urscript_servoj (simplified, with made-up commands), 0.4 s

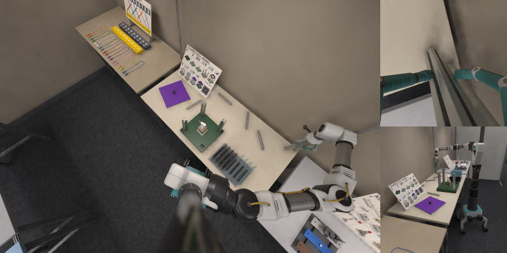R joints 80 68 -86 59 -102 78 -117, 571 -631 1016, 7 -20 -98, 34 -91 22, 37, tips 0 -24 200, 22 13 201, -22 13 200. Torso joints 496. Base. Head 24 69. Camera 28 10 1995, 33 15 -93, 40 -92 -1
servoj([1.3968, 1.1795, -1.4950, 1.0341, -1.7869, 1.3604, -2.0421])
rq_move(201)
set_thumb([0.000, -0.024, 0.200])
set_index([0.022, 0.013, 0.201])
set_middle([-0.022, 0.013, 0.200])
set_torso([0.496])
set_base([0.000, 0.000, 0.0000])
set_head([0.4151, 1.1998])

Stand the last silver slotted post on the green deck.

rq_move(231)
set_thumb([0.000, -0.021, 0.199])
set_index([0.007, 0.004, 0.198])
set_middle([-0.007, 0.005, 0.199])
